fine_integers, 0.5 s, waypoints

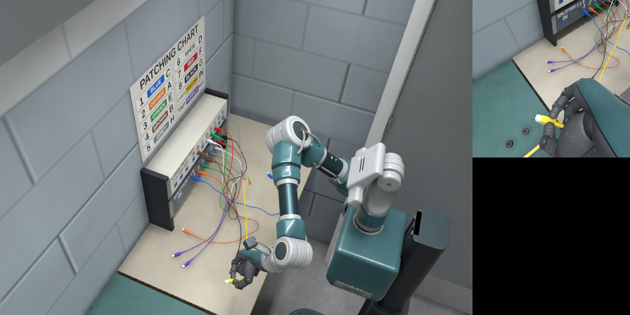R 333 251 288, 30 58 -76, 57 -75 -34, 0, tips 19 36 106, 19 56 109, 6 45 63, -10 43 56, -22 42 51. Base. Camera 146 774 1345, 25 -65 -72, -92 -39 4
33330,25124,28844,-24599,-6725,-6387,0,1878,3560,10644,1855,5622,10858,624,4497,6266,-1018,4339,5553,-2196,4161,5064,0,0,0

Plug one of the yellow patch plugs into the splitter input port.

33377,25060,28913,-24605,-6719,-6386,8,2031,4284,10344,2045,4914,10451,625,4478,6309,-1067,4321,5600,-2126,4082,5136,11,-1,2
